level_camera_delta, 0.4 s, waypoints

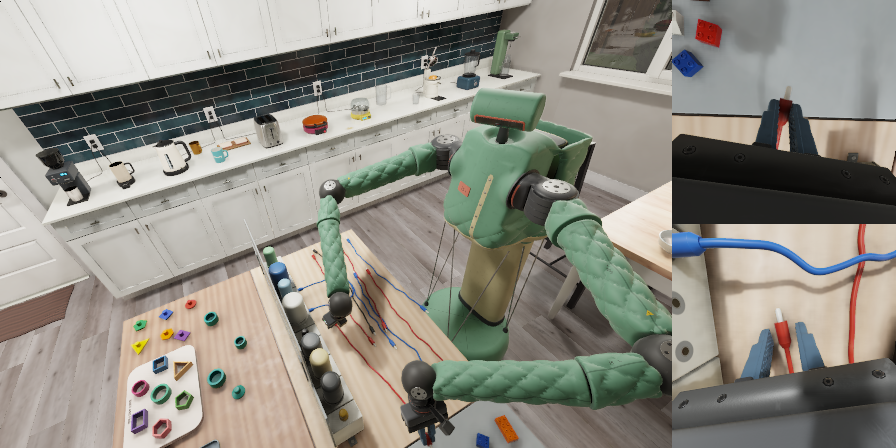R -121 1106 731, -20 94 27, 81 0 59, 28. L 147 993 282, 10 94 -33, -96 0 -29, 14. Base. Camera 1120, -7 62 78, 99 10 0

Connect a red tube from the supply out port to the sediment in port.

R500501499500500500472 L500500500500500500487
